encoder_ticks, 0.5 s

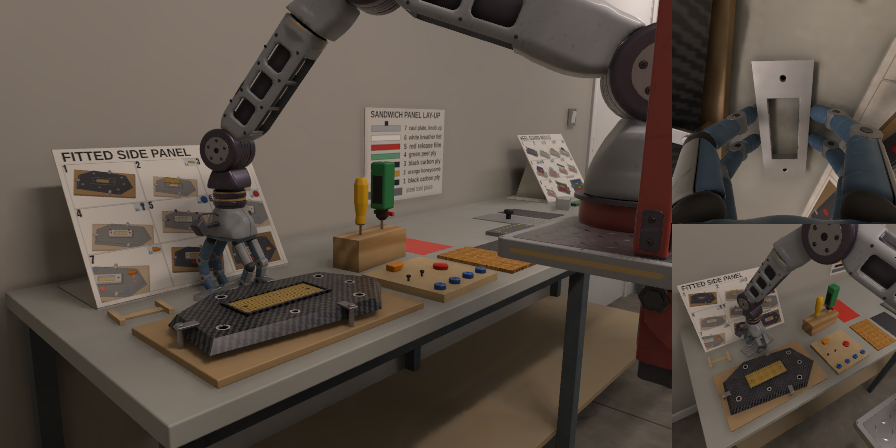R joints -26 62 79 0 38 10, 791 290 15, 1 0 -100, 96 28 1, 57, tips 18 -37 146, 18 37 147, -18 37 147, -18 -37 146. Torso joints 544. Camera -37 820 311, 71 -68 -18, -69 -72 0
1751,2756,2952,2046,2480,2162,57,18,-37,146,18,37,147,-18,37,147,-18,-37,146,544

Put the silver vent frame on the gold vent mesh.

1751,2743,2959,2047,2486,2161,38,18,-22,144,18,16,142,-18,16,142,-18,-16,143,544
